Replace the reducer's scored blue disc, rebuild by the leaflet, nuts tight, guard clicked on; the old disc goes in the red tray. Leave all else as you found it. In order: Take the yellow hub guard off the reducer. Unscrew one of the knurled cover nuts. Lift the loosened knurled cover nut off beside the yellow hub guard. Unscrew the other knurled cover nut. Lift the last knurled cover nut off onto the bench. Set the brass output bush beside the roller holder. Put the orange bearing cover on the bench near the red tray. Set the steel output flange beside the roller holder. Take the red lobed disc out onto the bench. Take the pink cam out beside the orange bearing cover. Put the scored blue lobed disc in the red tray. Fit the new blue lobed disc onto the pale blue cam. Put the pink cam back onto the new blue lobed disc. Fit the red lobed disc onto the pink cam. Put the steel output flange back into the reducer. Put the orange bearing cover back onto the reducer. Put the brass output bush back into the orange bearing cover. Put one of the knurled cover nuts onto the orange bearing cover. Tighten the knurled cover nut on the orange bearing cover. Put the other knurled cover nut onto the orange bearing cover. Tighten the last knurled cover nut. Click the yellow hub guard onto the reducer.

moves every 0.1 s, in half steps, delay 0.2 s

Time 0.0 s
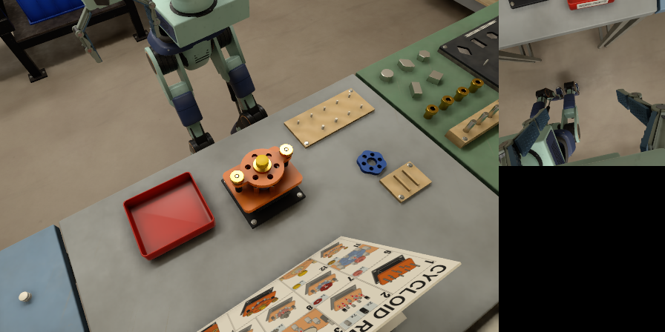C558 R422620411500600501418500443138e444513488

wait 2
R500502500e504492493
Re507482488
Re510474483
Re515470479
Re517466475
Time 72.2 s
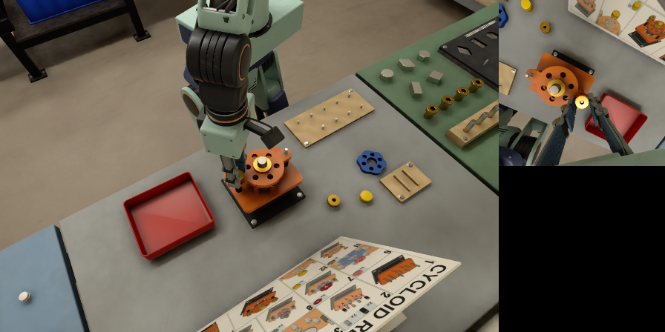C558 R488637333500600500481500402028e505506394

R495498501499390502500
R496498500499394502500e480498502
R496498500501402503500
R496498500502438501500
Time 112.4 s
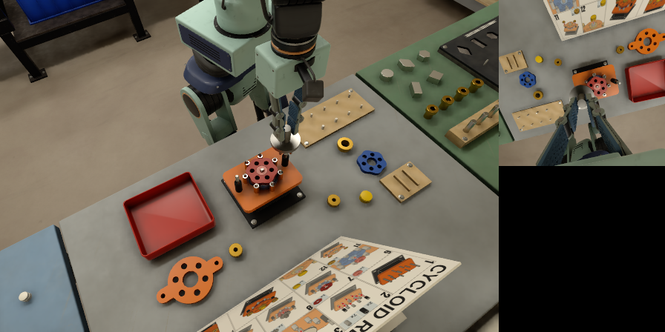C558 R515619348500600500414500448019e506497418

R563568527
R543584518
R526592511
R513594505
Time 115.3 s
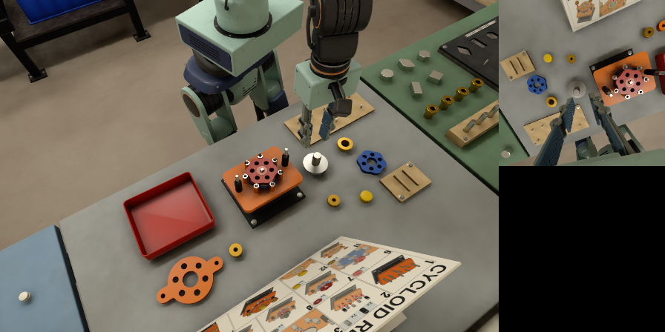C558 R525632353501600500406500465034e515500415

R412508468501522503500
R422514471499520502500
R443518479499516502500
R468526488499512502500
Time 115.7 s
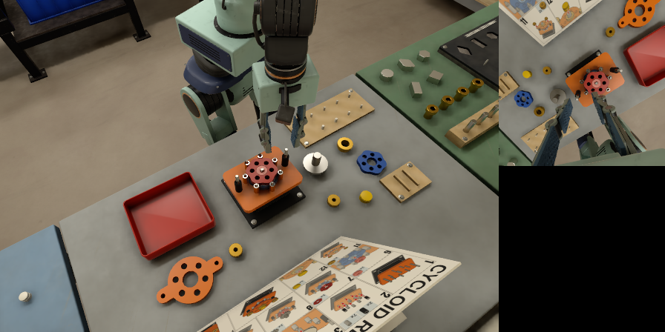C558 R508631347501600500402501481053e514501411

R489532496
R497534501499502502500
R500530500
R501522498500500500500
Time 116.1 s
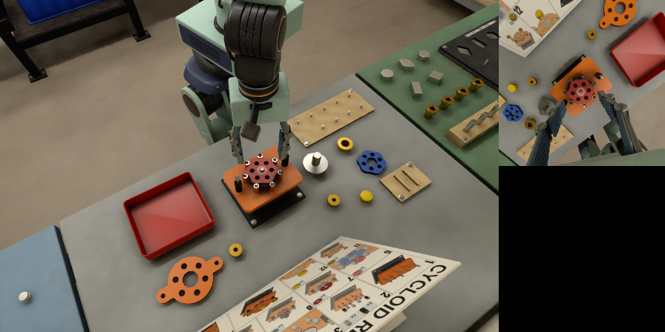C558 R500636344500600500400500490074e515504404

R500512500
R500504500
hold
R500500500
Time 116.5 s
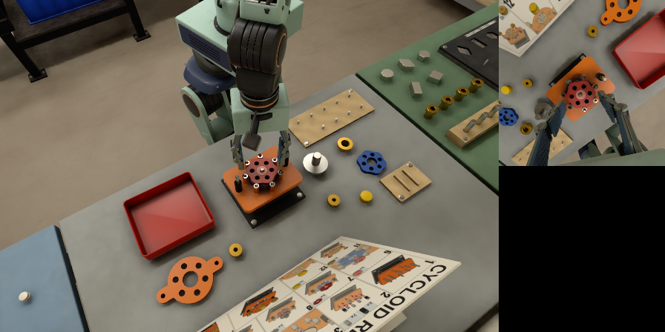C558 R500642344500600500400500490074e517506400

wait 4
R500506500
R502512501
R502516501
R502516501
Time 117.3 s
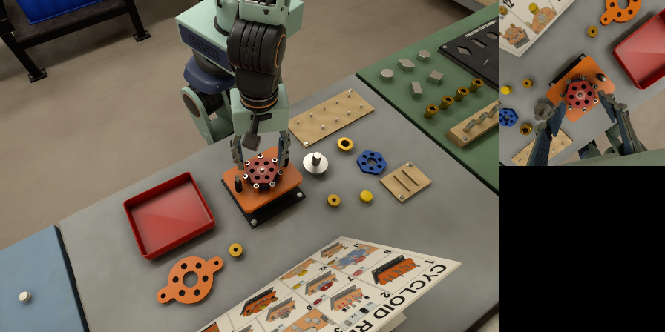C558 R500642344500600500400500490074e517506400

R500514500
R500510500
R500506500
hold
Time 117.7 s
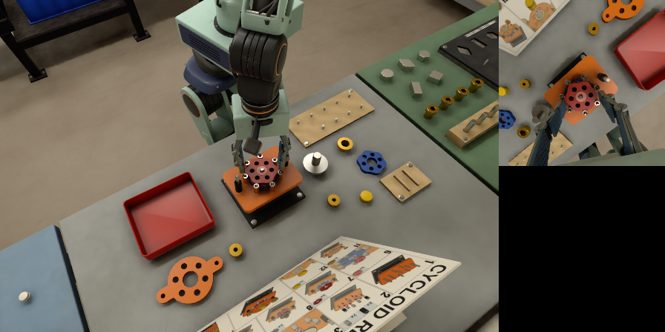C558 R500646344500600500400500490074e517507397

hold
hold
R500502500
R501502498
hold
